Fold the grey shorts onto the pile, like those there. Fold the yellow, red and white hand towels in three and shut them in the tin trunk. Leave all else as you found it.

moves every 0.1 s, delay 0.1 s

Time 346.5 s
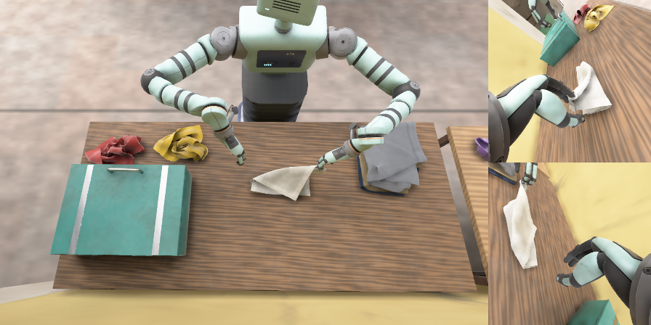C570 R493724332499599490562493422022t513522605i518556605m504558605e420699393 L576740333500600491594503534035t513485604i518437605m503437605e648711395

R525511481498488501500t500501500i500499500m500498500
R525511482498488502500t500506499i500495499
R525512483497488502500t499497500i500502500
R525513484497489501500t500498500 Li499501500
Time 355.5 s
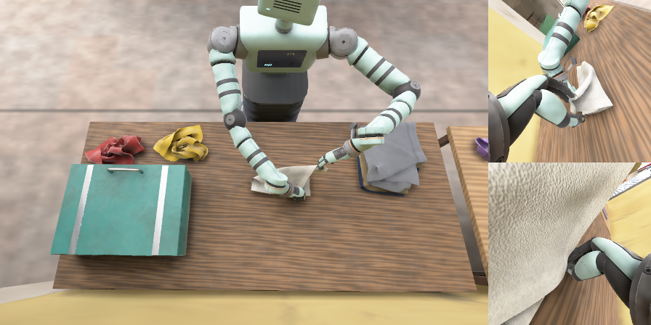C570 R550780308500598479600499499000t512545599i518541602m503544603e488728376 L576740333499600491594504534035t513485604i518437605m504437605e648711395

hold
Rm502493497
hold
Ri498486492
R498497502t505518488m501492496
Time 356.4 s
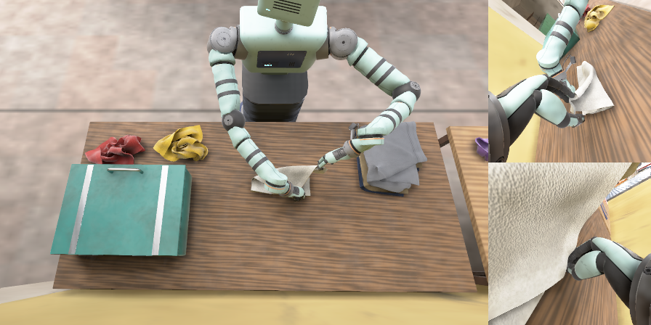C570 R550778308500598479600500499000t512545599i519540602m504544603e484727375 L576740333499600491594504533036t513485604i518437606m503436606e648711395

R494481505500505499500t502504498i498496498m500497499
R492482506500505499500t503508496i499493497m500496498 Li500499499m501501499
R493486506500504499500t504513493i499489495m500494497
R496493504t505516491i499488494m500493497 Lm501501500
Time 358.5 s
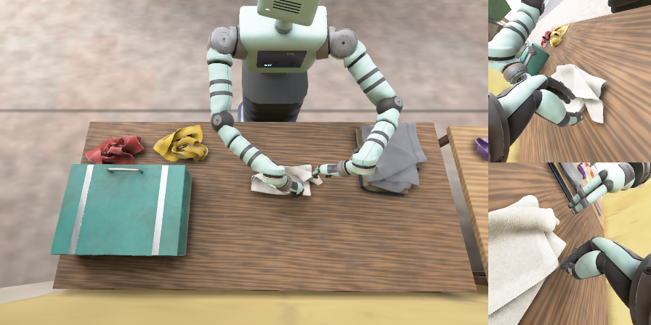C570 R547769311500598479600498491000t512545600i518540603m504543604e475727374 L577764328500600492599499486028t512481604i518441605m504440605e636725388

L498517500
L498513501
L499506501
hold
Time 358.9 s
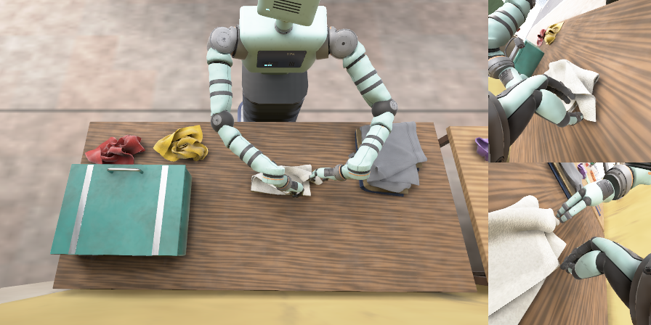C570 R547769311500598479600498491000t512545600i518540603m504543604e475727374 L576771327500600492599499486028t512481604i518441605m504440605e635729388

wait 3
L498498501
hold
hold
L499498501
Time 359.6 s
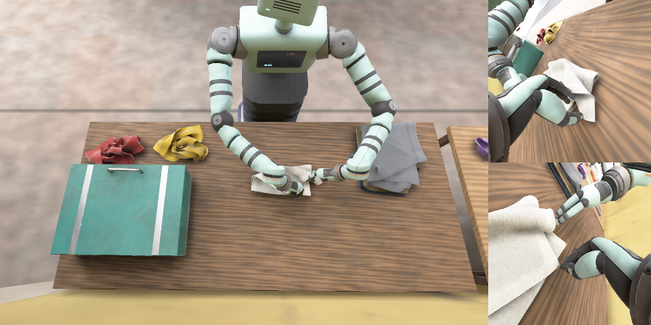C570 R547769311500598479600498491000t512545600i518540603m504543604e475727374 L576771327500600492599499486028t512481604i518441605m504440605e635729388

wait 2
L500503501t501499500i500501500
L500507502t501492499i500505499m500502500
L500508502t500498500i500502500
L501508502t500494499i500504499
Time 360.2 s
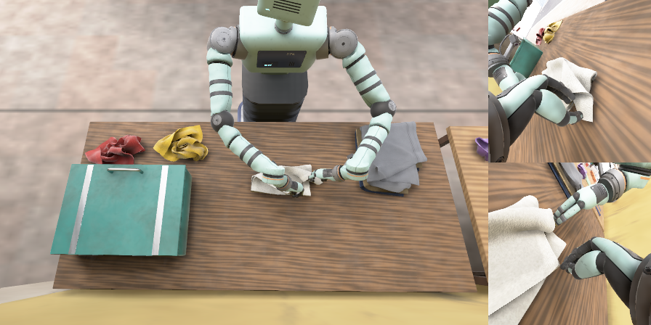C570 R547769311500598479600498491000t512545600i518540603m504543604e475727374 L576774327500600492599499486022t513477604i518444605m504441605e634730388

L501508502t501487497i500509498m500505499
L500508502t500502500i500499500m500501500
Lt500505501
hold
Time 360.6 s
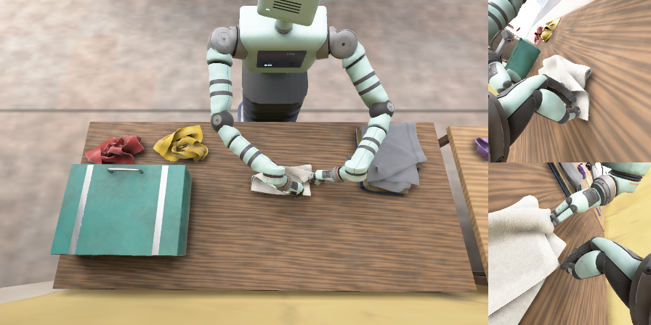C570 R547769311500598479600498491000t512545600i518540603m504543604e475727374 L577778328500600492599499486018t513475603i518446604m504443605e634732389

hold
L499499501i500497501m499499501
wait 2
L499500501
hold
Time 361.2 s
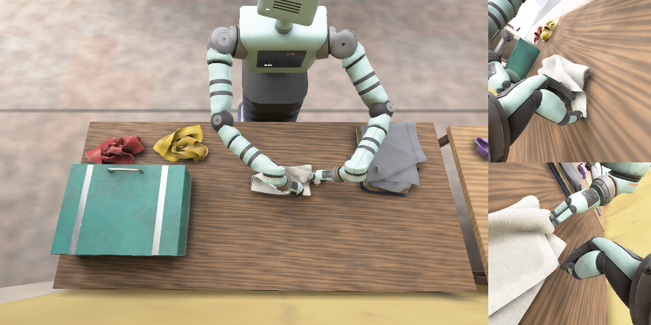C570 R547769311500598479600498491000t512545600i518540603m504543604e475727374 L577778328500600492599499486024t513478604i518442605m503442606e634732389

L499500501
Lm501501499
L500500501
hold
L499500501
L499501501
Lm500500501
hold
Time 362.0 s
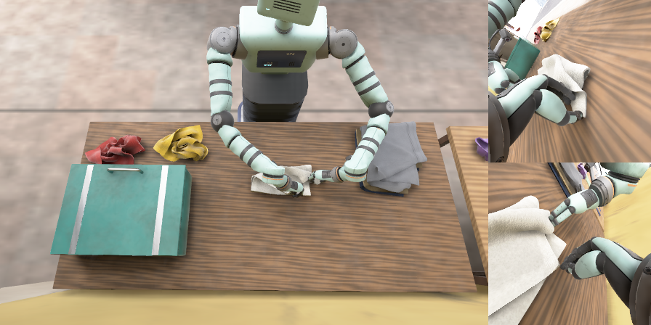C570 R547769311500598479600498491000t512545600i518540603m504543604e475727374 L577779328500600492599499486023t513479604i518443605m503443605e634733389

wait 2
Lm499500500
hold
Lt500496500i500504500m500505500
hold
Lt500496500i500505500
Lt500496500i500505500m500505500
L500501501i500505500m500505500
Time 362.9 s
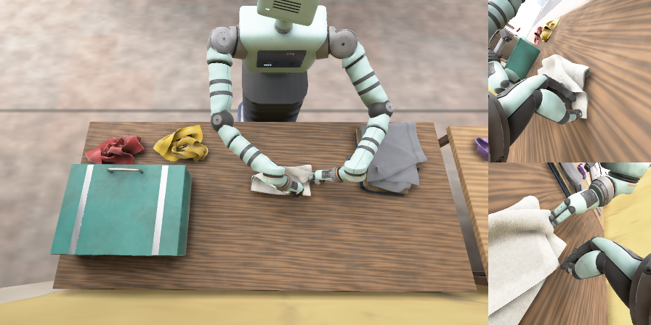C570 R547769311500598479600498491000t512545600i518540603m504543604e475727374 L576779328500600492599499486016t513475604i518447605m504447605e634733389

Lt500497500i500505500m500505500
Lt500496500i500505500m500505500
Li500505500m500505500
Lt500496500i500505500m500505500
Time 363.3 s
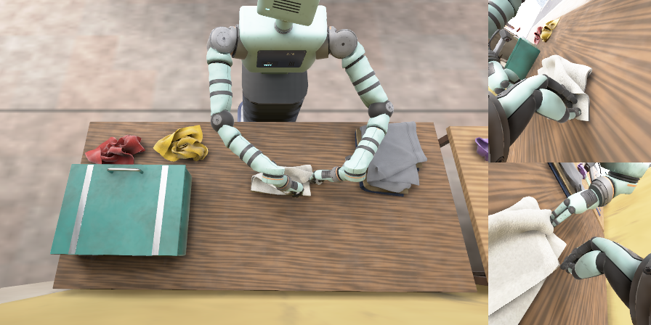C570 R547769311500598479600498491000t512545600i518540603m504543604e475727374 L576779328500600492599499486006t513471604i518453605m504452605e634733389

Lt500496500i500505500m500506500
Lt500496500i500505499m500506500
Lt500495500i500506498m500506499
Lt500495500m500505499
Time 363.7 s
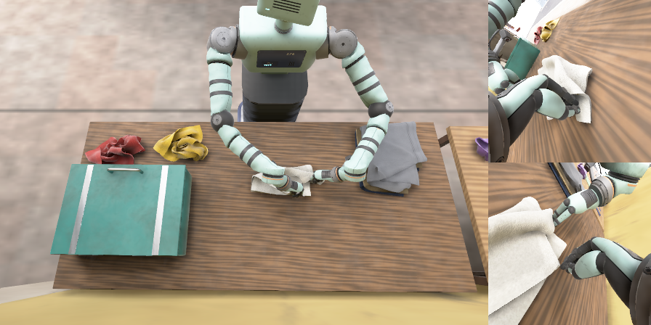C570 R547769311500598479600498491000t512545600i518540603m504543604e475727374 L576779328500600492599499486000t513468605i518459605m503458606e634733389

Lt500495500
L500501501t500494500
Lt500493499i500499500m500501499
Lt502483493i499507497m501506497
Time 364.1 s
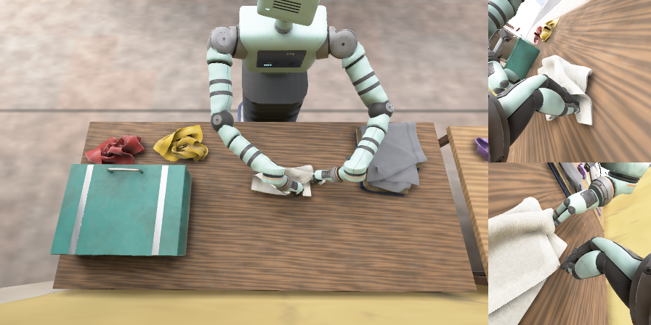C570 R547769311500598479600498491000t512545600i518540603m504543604e475727374 L576779328500600491599499486000t513466606i518459605m503460606e634733389

Lt503470486i498517492m501510495
Lt505462478i497523487m501513493
Lt505465480
hold
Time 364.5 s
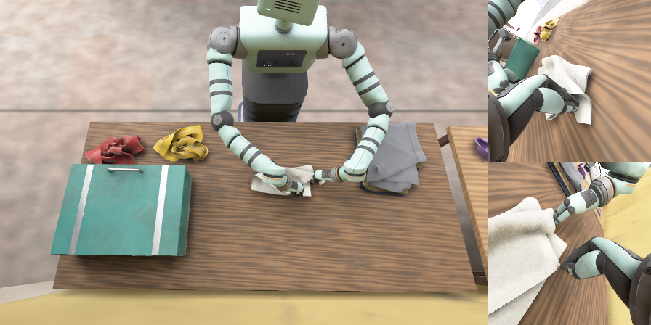C570 R547769311500598479600498491000t512545600i518540603m504543604e475727374 L576779328500600492599499486000t511460604i518460605m504463605e634733389

hold
L499500501
hold
hold
L498501501
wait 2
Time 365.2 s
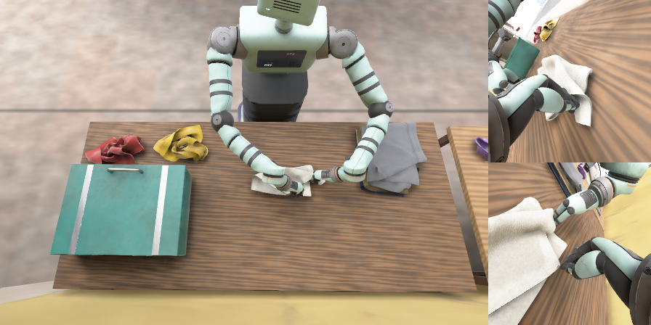C570 R547769311500598479600498491000t512545600i518540603m504543604e475727374 L576779328500600491599499486000t511459604i518462604m504463605e634733389

L499500501
Lt506469481
hold
L499501501
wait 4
R496496502 L499496502
R492493503 L499491502
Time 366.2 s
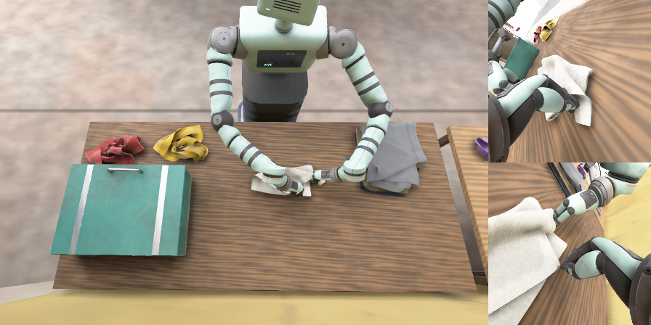C570 R547769311500598479600499491000t512545600i518540603m504543604e475727374 L576779328500600492599499486000t512459604i518461604m504463605e634733389

R489491504 L498487502
R488489506500501500500 L498485503
R487489507500503499500 L499484504
R488490507500504499500 L499485504m501511493
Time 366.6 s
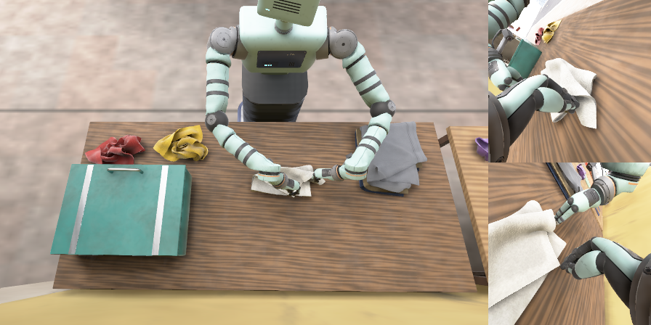C570 R542766312500598479599498490000t512545600i518540603m504543604e470727374 L576774328500600491599499486000t512459604i518461604m504463605e635731389

R488490508500504499500 L497486504500499500500
R488490508500504499500t503513492i499490495m500494497 L496486504t501504501i500497501m500498500
R488490508500504499500t501506496i500495499m500496499 L495487504500499500500m500495500
R488490509500504499500t500498499i502500501m499499500 L494488504500499500500
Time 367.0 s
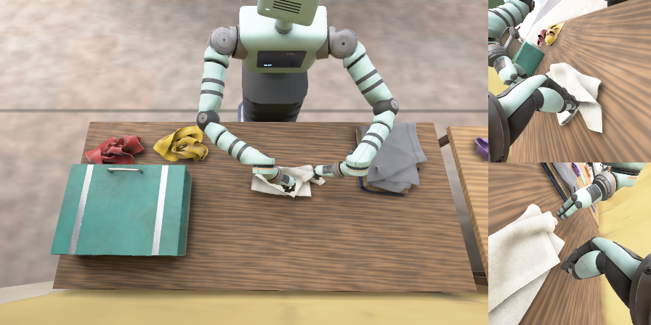C570 R537761316500598478598497483000t511545600i517540603m503544604e460726375 L574768330500600491599499487000t512460604i519457606m504462605e637728389

R488491509501504499500t500491501i503505503m500501501 L494489505500498500500t501500499i499503499m500497500
R488491509501504499500 L493489505t501494497i499508497m500500499
R489491510500503499500i501504502 L492490505t501496498i499507498m499500500
R490492510500503499500 L492491505500499500500t500499499i499505499m499499501
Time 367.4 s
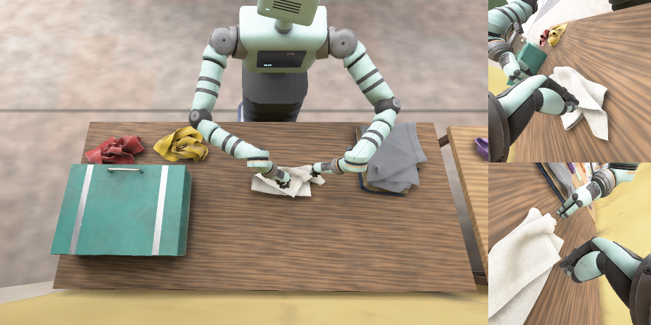C570 R532758319500598479597495477000t512539600i520545606m503544604e452725377 L571764332500600491599499489000t512460603i519457606m503461604e637726388

R492494508500503500500 L494493504t500502500i500502500m499498502
R495495506500502500500t499494503i500498500m500498501 L496495503t500503500i500501500m500497502
R497497504i499498499 L498497502
R499498502t500496502 Lt500501499i500502499
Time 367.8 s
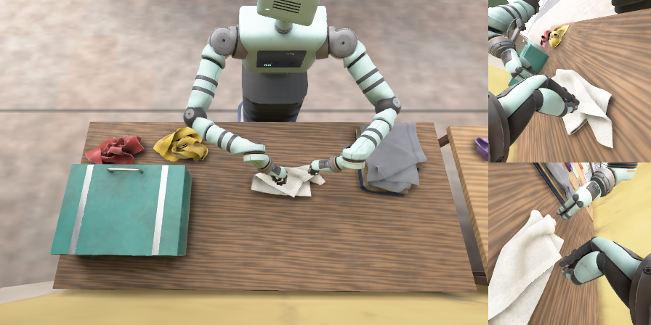C570 R530756322500598479596495474000t511534602i520545606m503544606e449725378 L570762333501600491599499490000t512461603i519457606m503461604e637725388

Rt501500501i499499500 Lm499497501
hold
Rt501502501i500502501
Rm500499499 Lt499500499
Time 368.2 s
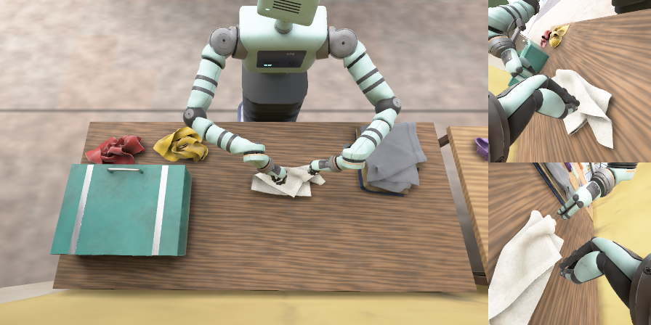C570 R530756322500598479596495474000t511532603i519542605m503543606e449725378 L570762333500600491599499490000t512462602i519459605m503461604e637725388

Rt502503501i499499500
R500499500t502504501 Li500499501
Rt502511496i498492497m501496498 Lt499500500i501498501
Rt503519491i498486494m501493497
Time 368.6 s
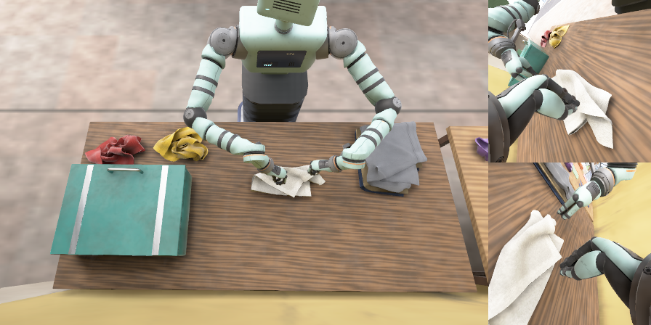C570 R530756321500598479596495474000t512534605i518542606m503542605e449725378 L570762333500600491599499490000t511462602i519458605m503460604e637725388

Rt502509496i499493497m501497498
Rt502506497i500495498m500498499 Li500501500
Rt501501499i501499500m499500500
Rm499500500
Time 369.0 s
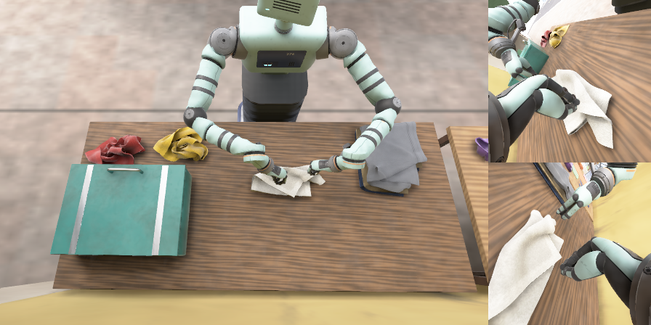C570 R530756321500598479596495474000t511535604i518539605m504541605e449725378 L570762333500600491599499490000t512462602i520457606m502459605e637725388

R498498502500501500500t501499499i501504501m500503501 L500498501500498501500t499503500i499499500m499497501
R496498503501503499500t501486501i502516503m499515502 L502498501500494501500t499514502i501490502m499488502
R493497505501506499500t501472501i501531502m500531502 L504498501500490500500t499525502i501479502m498478502
R489496505501507499500t501470500i501531501m501531500 L505498501501487501500t500525501i500477500m500478500
